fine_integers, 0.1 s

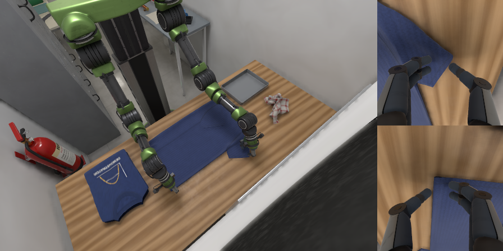R 674 -268 52, 0 0 -100, -98 -18 0, 34, tips 0 -26 145, 12 25 147, -12 25 147. L 777 210 52, 0 0 -100, 98 -21 0, 34, tips 0 26 145, 12 -25 147, -12 -25 147. Base. Camera 960 -251 1049, -46 25 -85, 59 81 -8
67430,-26782,5164,24091,-20114,4,3351,0,-2580,14528,1151,2476,14677,-1152,2486,14679,77724,20971,5180,-24384,-19758,-31,3363,0,2600,14542,1151,-2468,14678,-1151,-2477,14651,0,0,0

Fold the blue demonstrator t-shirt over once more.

67239,-26697,4765,24091,-20108,-1,3332,0,-2606,14534,1151,2525,14603,-1151,2505,14712,77673,21059,4759,-24383,-19756,-29,3359,0,2565,14551,1152,-2502,14686,-1152,-2515,14679,16,-15,-1
